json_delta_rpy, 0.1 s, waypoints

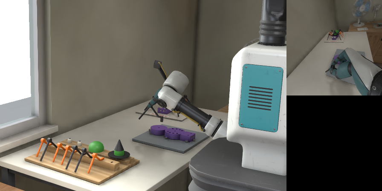R 526 -462 173, 72 -3 -69, -5 -100 -1, 1, tips 15 35 124, 16 57 125, 6 45 62, -10 42 56, -22 42 51. Base. Camera -240 1175 663, 43 -87 -24, -89 -45 3

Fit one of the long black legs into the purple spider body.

{"arm": {"position": {"x": 4.3, "y": -94.8, "z": -0.5}, "rotation": {"roll": -0.6, "pitch": 0.2, "yaw": -22.9}, "grip": 0.00, "thumb": {"thumb_x": 1.3, "thumb_y": 11.3, "thumb_z": -4.0}, "index": {"index_x": 1.8, "index_y": -11.1, "index_z": -3.8}, "middle": {"middle_x": -0.1, "middle_y": -0.6, "middle_z": 0.6}, "ring": {"ring_x": 0.7, "ring_y": -0.4, "ring_z": 0.5}, "little": {"little_x": 0.4, "little_y": 0.0, "little_z": 0.0}}, "base": {"forward": 0.2, "left": -0.3, "turn_left": 0.0}}
